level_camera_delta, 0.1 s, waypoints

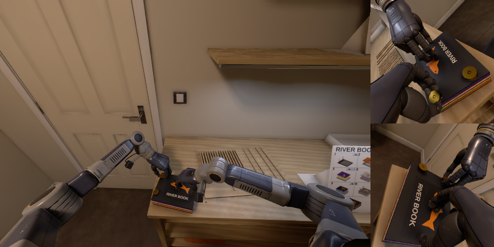R 5 600 324, 0 100 0, -89 -1 46, 51, tips 15 14 124, 24 80 125, 6 80 125, -10 40 66, -22 39 59. L -118 598 396, 1 100 0, -97 1 24, 18, tips 16 -30 124, 24 -63 125, 6 -62 125, -10 -41 56, -22 -41 51. Base. Camera 666, 0 57 82, 100 0 0

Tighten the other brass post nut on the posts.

R501508499499501500502t500500500i500499500m501503501r500500500l500500500 L501501500500500500487t501500500i500500499m501500500r500500500l501501500 B500501500
